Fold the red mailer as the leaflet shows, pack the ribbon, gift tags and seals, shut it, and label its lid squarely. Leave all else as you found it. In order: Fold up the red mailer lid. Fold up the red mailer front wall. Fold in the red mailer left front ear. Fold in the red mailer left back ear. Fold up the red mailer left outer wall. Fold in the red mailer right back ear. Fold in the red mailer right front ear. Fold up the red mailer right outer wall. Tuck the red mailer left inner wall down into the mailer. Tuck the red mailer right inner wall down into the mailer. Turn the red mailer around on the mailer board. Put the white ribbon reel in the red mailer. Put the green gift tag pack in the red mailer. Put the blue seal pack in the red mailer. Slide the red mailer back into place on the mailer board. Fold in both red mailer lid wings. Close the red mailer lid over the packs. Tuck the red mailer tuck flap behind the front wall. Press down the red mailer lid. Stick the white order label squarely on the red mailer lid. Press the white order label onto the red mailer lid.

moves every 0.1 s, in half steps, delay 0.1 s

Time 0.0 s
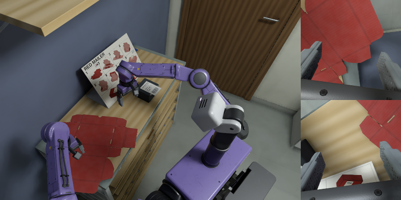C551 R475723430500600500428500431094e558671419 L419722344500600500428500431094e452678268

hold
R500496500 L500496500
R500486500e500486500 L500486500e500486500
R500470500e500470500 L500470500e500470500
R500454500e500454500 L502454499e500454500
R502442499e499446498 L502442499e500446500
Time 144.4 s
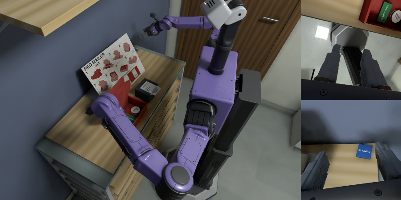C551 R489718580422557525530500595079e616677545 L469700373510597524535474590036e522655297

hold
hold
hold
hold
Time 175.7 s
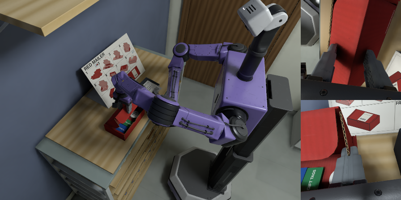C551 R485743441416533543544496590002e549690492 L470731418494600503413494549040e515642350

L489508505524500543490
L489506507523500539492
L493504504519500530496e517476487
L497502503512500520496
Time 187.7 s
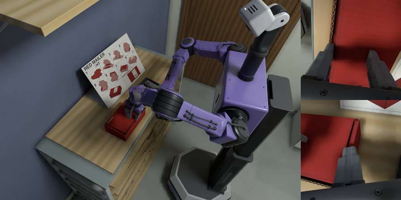C551 R485748444425565512516500599000e561695512 L479748420482598509414480547057e516640358

L494506502
L501504498496500495500
L511504493492500488500
L515504486487500477500
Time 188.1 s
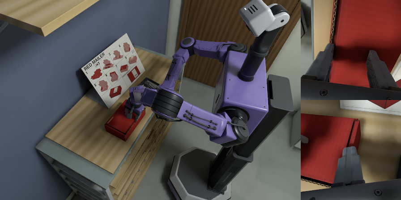C551 R485748444425565512516500599000e561695512 L479749420483598509414481547056e516640358

L514504484486500471500
L506508486489500476500
L500514492494500485500
L495516497496500493500
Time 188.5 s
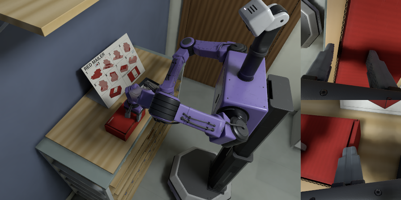C551 R485748444425565512516500599000e561694512 L481749417497600501412497547056e514644357

L495522497
L493524498
L493528498
hold
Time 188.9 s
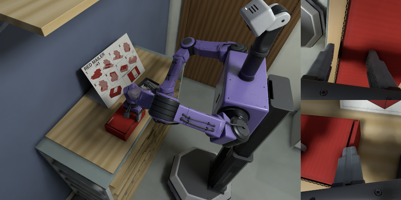C551 R485748444425565512516500599000e561695512 L481749417499600501412499548055e513646358

hold
hold
L495518497
L495508497
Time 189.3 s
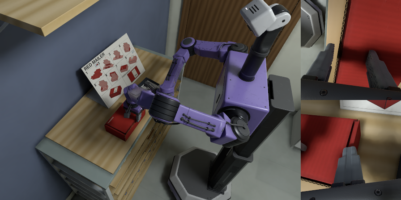C551 R485748444425565512516500599000e561695512 L481749418498600501412498548055e513645358

L495498497
L495492497500500500500
L497492503509500516500e509478489
L499496511517500531500
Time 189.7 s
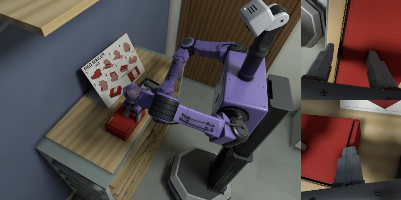C551 R485748444425565512516501599000e561695512 L481749417499600500412499548056e514645357

L495500514517500531500
L487502514512500522500
L482504511
L480504510
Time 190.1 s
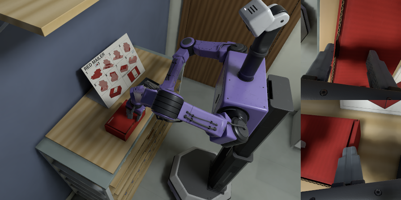C551 R485748444425565512516500599000e561695512 L480748419482598509414480547056e517639357

L485502506
hold
L489496505
L488492503
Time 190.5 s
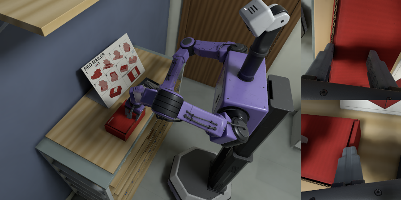C551 R485748444425565512516500599000e561695512 L479748420482598509414480547057e516640357

L488488503
L492488502
L501488498
R501516502 L507486488501500504460
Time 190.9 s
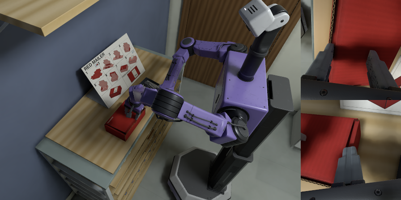C551 R485748444425565512516500599000e561695512 L478746420482598509414480547056e517639357

R501506502 L498466463505500509460
R501494504 L480448435512502513460
R505488509 L454452415529508517490e524484361
R512484515496502499500 L446474407547518514500
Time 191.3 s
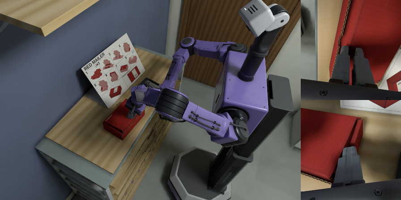C551 R486747444426566511515500599000e561694512 L479741415478597512415475546011e520634351

R537504515472506504500 L445496403561526512500
R556532509449510510500 L443506404566528513500
R547554504451510509500 L443516406564526514500
R525560499 L443520412560524515490
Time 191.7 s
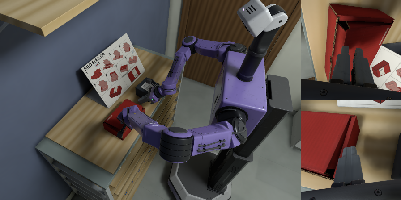C551 R492749446424565502519518596000e571699520 L468738398476584549425452545010e525654308

R503546497 L453544426549518513500
L466572445536514511500
L485588475
L498584501
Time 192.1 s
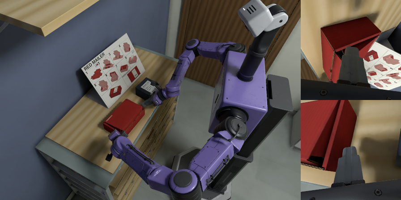C551 R493756446423564499520526594000e573703520 L460747386478565572432436537000e530675298

R499504498 L509564518
R495510489 L513544523501500502500
R491512482 L512524522
R490508480 L509510518
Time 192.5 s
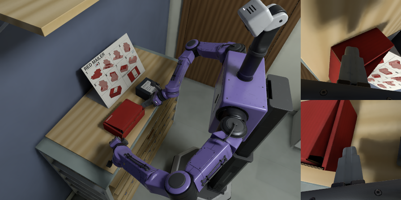C551 R493757445423564499520526594000e571704518 L461758388477564574433435536000e528679300

R491502484 L508502514
R495500489 L508500512
hold
hold
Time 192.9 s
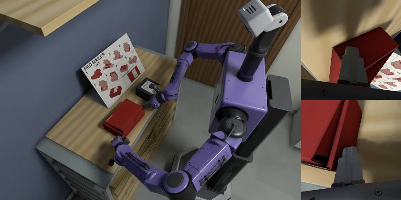C551 R491757442423564499521526594000e570704516 L462758390477563574434434535000e528679301

hold
L504500505
hold
hold
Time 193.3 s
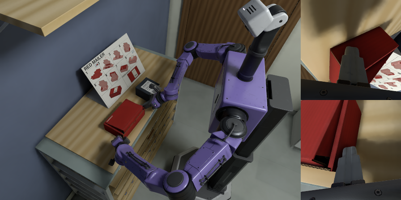C551 R491757442423564499521526594000e570704516 L462758390476564574434434535000e527679301

R497494497497498497500 L504496505498502494500
R497488497494498491500 L502488506495502489500
R494478500489500482500 L500478508490502480500
R492470500482500474500 L499470511484502473500
R488462503477498463500 L495460512479502462500
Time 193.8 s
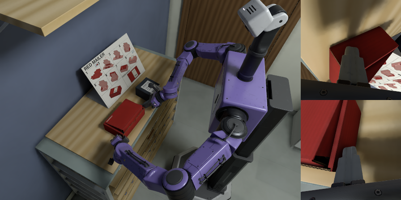C551 R491756443426568498522527594000e570703517 L462757390480566572430439537000e526676302

R485454504471498456500 L489452513473502455500
R481452507470498452500e491472505 L483450515470502450500
R475452509468500451500 L479450516469500448500
R475458509470500452500 L478456518470500452500
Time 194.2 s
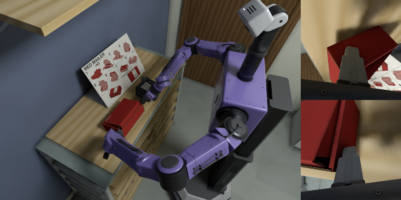C551 R489750444445582487530534589000e568697519 L460749392497578562419462545000e520667311

R474460509471500456500 L478460518473500455500
R477468508475498461500 L480468518477502461500
R477472508476498467500 L482472517480500464500
R485482504484498478500 L487482514487500475500
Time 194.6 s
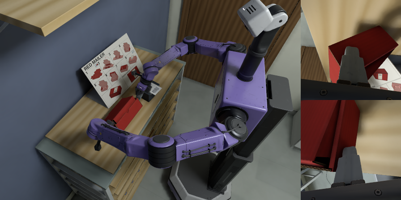C551 R484743447471591472541539583000e564693516 L456742394522586547413496548000e511664332

R490488501
R497494497495500497500
hold
hold
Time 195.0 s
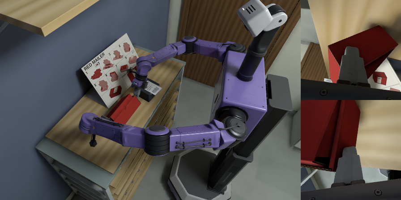C551 R483742448478592467544540581000e563693515 L454741395528586543412505548000e509665336

hold
hold
R490492501493500489500 L492494510492500488500
R485488504486500481500 L487488514488500478500
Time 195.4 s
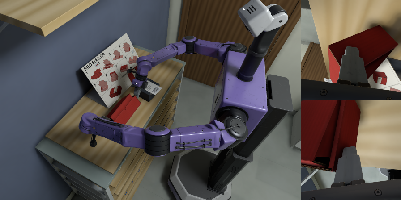C551 R483741448478592467544540581000e563693515 L454740395528586543412505548000e509665336

hold
R496496499495500497500 L500498508499502496500
R511506489509498518500 L516510498511502516500
R526514481520500534500 L530516488521500532500
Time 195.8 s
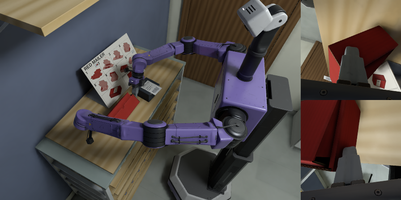C551 R481741449486591462547540578000e561692513 L452739397536585538413515547000e508669345

R534524474527500546500 L538526481529500544500
R534530474529500554500 L538534481533500551500
R531540477532498558500e528524519 L535546484534502557500
R528546480533498559500e524532510 L532552489535502559500
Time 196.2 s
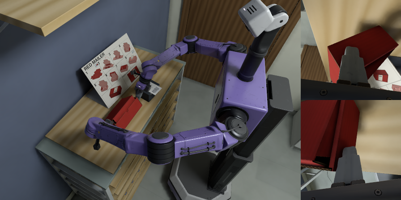C551 R486745445461589478537537585000e567694518 L458745393513584552413484548000e515663320

R524550481530498558500 L526554491535500559500
R520546482529498554500 L523550494533500553500
R515540486523498546500 L517544495529500544500
R509532487518498536500 L512538499522500535500
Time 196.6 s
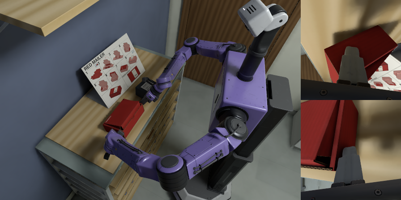C551 R490752444436577492527531591000e569699518 L461753391490574566423452542000e522669308

R504522491511498524500 L506526500515500525500
R503514495508498514500 L502516501509500516500
R504506501 L499508498
R509500510501498504500 L497502490
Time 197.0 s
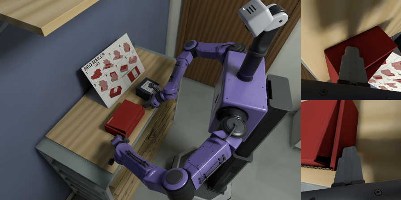C551 R491757442425566499522526594000e569703517 L462758390477564573433435536000e527677302

R513490517 L491488482
R515474525 L487472477500500500530
R520442521 L488432480
R530416519 L495400491498500499540
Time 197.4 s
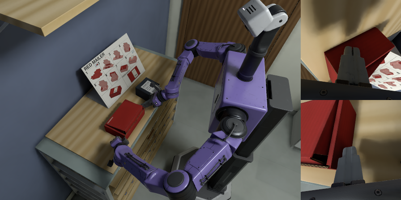C551 R493756445424564499520526594000e571702519 L461757388477564574434434536016e528678300

R541398522 L507398511481496493500e511432493
R551400528 L520420528461490488500e485404527
R549418528 L526450543443484482500
R538440525 L527468546433480481500
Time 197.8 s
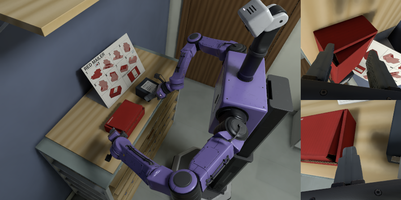C551 R500738449423564498520526594000e577691527 L462740389478573565430442542056e528662302

R521466517 L527482546426478481500
L530488548424478481500
L537498558432482479500
L545506575444486476500
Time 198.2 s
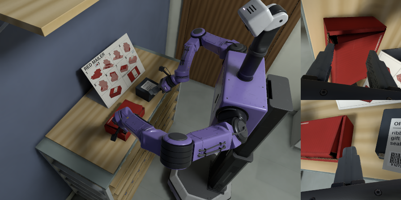C551 R504732452424564498520526594000e579689529 L467737397482595526419471551056e520639330

L550520586462492475500
R500500500 L550530584475498476500
L535542559486500481500
L517548533492500486500
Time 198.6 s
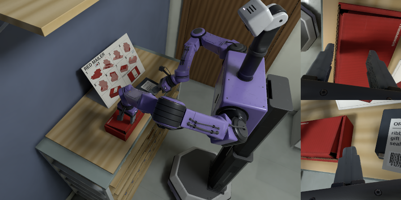C551 R504732452424564498520526594000e579689529 L475739410493600503414493551056e517638349

L503546512e481538522
L499542502
L498534501
L498532501
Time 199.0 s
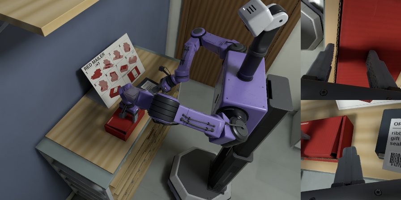C551 R504732451424564498520526594000e579689529 L477747414500600500414500551056e514644356

L496528501
L496524501
hold
L496516501
